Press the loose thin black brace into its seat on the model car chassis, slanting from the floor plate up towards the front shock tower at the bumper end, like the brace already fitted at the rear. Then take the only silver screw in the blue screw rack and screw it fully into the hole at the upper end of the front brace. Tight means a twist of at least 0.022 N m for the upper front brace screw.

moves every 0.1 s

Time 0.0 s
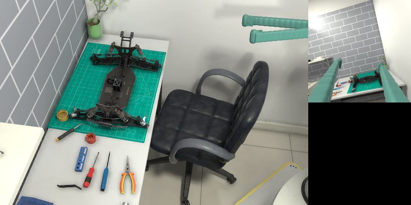C549 R585689510401507509511536593190e688606396

R500500500500500500497
R497501498502500499500
R491503494505499498492
R484506489509499497500
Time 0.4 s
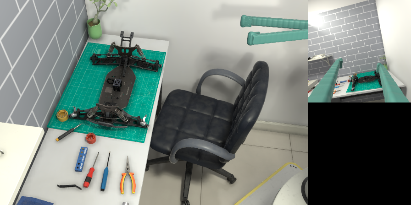C549 R583689508401508508511532594182e688606395

R477509486513499495489
R472510482516498494500
R470512481517497493500
R470512480518497493500
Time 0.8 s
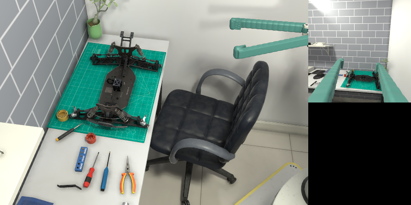C549 R570694501401515508509507599171e691607388

R470512479518497494490
R471512481517496494500
R471511482516496494500
R472511481516496493490
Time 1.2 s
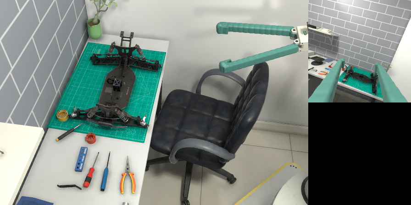C549 R557699492403521507503481598159e698608384

R472511481516496494500
R472511482516495494500
R472512482516495494500
R473511482516495494489
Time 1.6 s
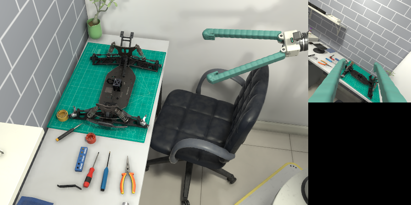C549 R547703485404527507495461592151e704608384

R472511482516494495500
R471511481516494495500
R470511481516494494490
R470511480516493494500
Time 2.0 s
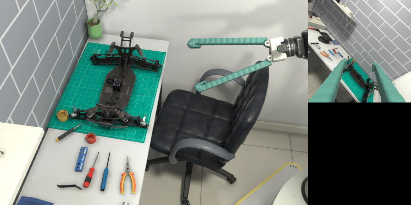C549 R533709476406534507483438577131e709608388

R469513481516492494500
R468513480517492494490
R467512479517491494500
R465513478518490494500
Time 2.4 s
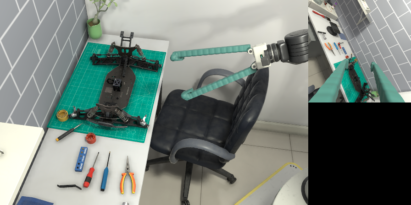C549 R521713468409541506471425559120e708607396

R463515478518489494489
R461515475519488493500
R460516474520487493500
R457517472522485493490
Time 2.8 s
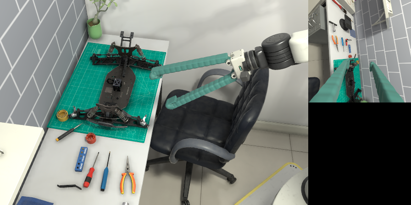C549 R504720458413549505455416530109e699606406

R453518470523484492500
R455517472521484493484
R463513477517486494500
R470510481514488495500
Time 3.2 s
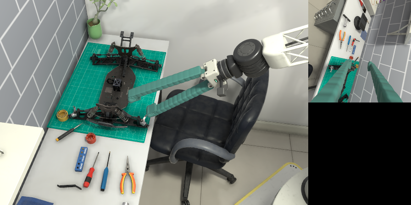C549 R485728445418558503442419489088e682606412

R472510482513489496490
R473510483512489496500
R474507483511489496500
R474507483511489496500
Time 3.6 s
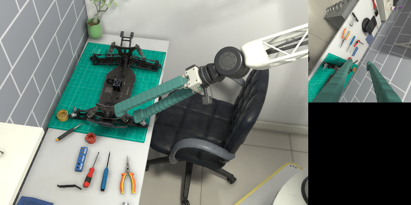C549 R473732438422563502441427466078e669607414

R474508483511489496490
R471510480512488496500
R469510479513487496500
R466511477514486496489
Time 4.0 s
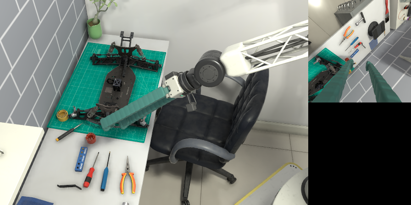C549 R460737430427568501444440443067e655609415

R460514474516483495500
R453517469519479493484
R450519467520477493500
R450519467519476494484
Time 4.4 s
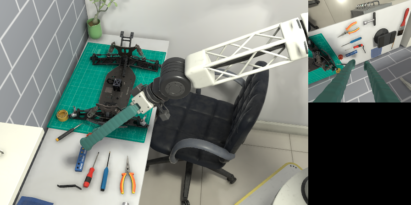C549 R441744417435576500461466414046e632615413

R450519467517476494500
R450520467517475494483
R451521468516475495500
R454525471514477496500
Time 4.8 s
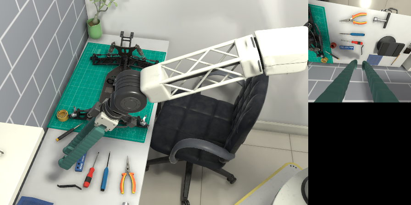C549 R419753403444583498493493401026e605626409

R468538480509484498500
R483550489505491500500
R494546496
R499536499
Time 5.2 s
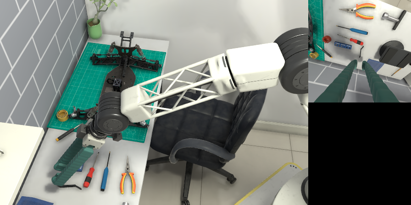C549 R412772398446584498504501400026e589636406

R501525501
R501518500
R501509500
hold
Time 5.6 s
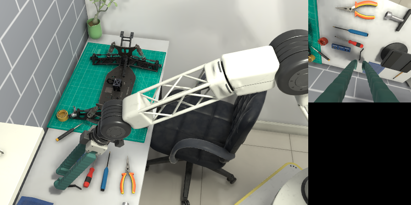C549 R413779398445584498504500400026e587637406

hold
hold
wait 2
R502507501500499500500
R504515502
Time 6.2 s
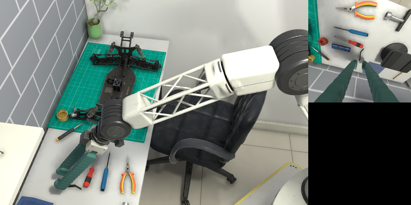C549 R413779398445584498504500400026e587637406

R504520502500499500500
R504519501
R502517501
R501512501
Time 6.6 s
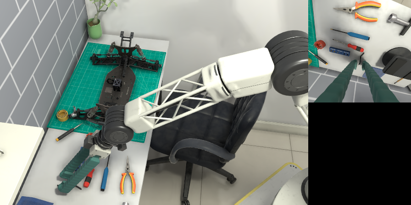C549 R414788399445584497506500400026e585639407

R501509500
R500506500
hold
hold
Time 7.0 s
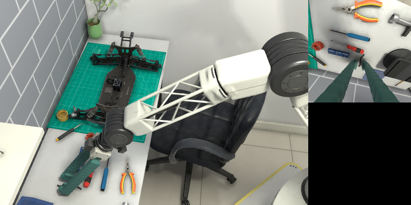C549 R414791399445584497506500400026e584640407

hold
hold
hold
R501501500
R501502500
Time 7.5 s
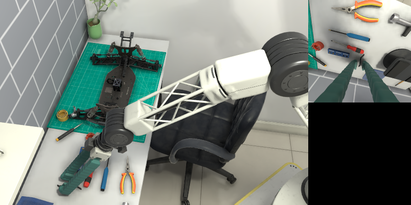C549 R414791399445584497506500400026e584639407

R500502500
R500502500
R500502500
R500502500
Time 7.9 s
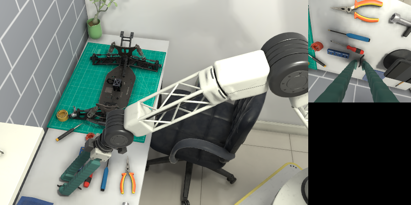C549 R414792399445584497506500400026e583640407

R500502500
R500503500
R501503500
R501503500
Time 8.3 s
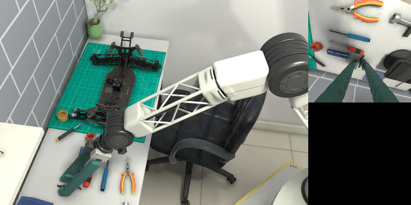C549 R414793399445584497506500400026e583640407

R500500500
hold
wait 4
R501500500500500500474
hold
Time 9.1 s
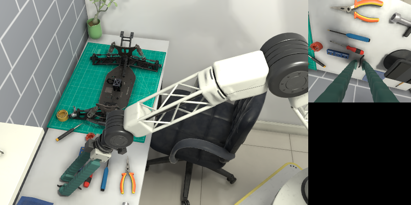C549 R414793399445584497506500400026e583640407

hold
R500499501
R500499501
hold
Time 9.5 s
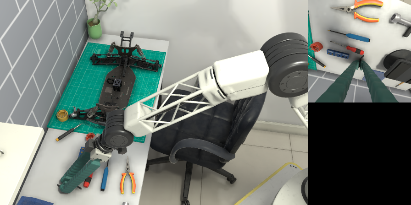C549 R414793399445584497506500400004e583640407

hold
hold
hold
hold
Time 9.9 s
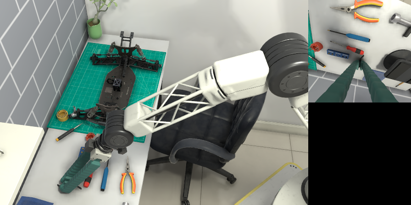C549 R414793399445584497506500400003e583640407

hold
R500500500
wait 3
R500493500
R500485500
R501474500
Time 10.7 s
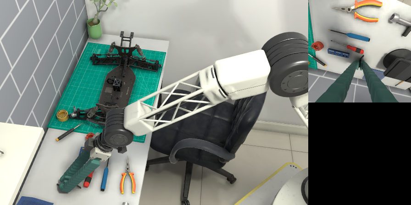C549 R414790399445584497506500400003e584639407

R500466500
R500454501500498499500
R500445502500497499500
R504443509500495500500
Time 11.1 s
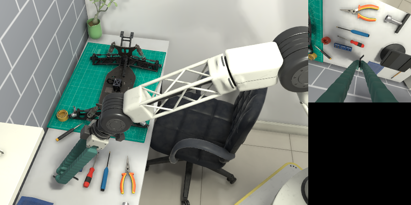C549 R414772400446584496508500400003e590635408

R507451520500494500500
R511470537499493500500
R515487551499493500500
R518498558500494500500
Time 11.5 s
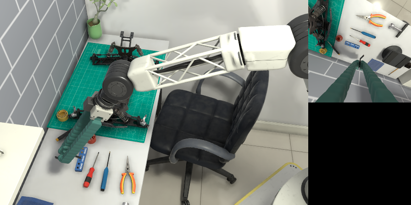C549 R418758414447584490518500402003e597631416

R519498558501494500500
R519498558501494499500
R518500558501495499500
R518499558501495499500
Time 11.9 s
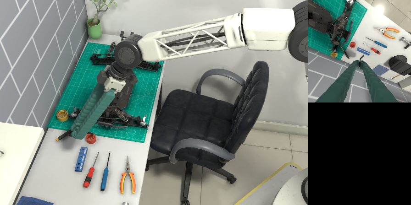C549 R426757439448584485527499404003e601629429

R519499558501495499500
R519499558501494499500
R518499558501494500500
R518498558501495500500
